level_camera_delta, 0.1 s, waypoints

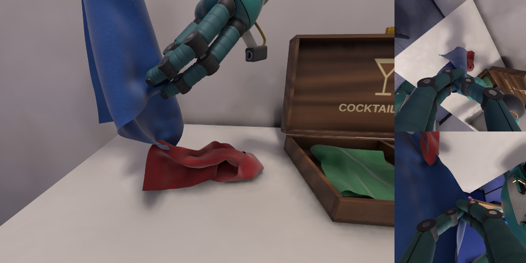R -36 24 217, -64 68 -36, 50 1 -87, 0, tips 0 -2 145, 12 2 146, -12 5 147. L -113 -174 263, 16 96 25, 70 -29 65, 0, tips 0 -2 143, 12 -1 145, -12 -6 149. Base. Head 6 22. Camera 214, 0 37 93, 100 0 0

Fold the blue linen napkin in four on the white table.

R508495496502505494500t500524485i500481490m500479489 L498505499498491500500t500480487i500515492m500523488 B499500500 E498500
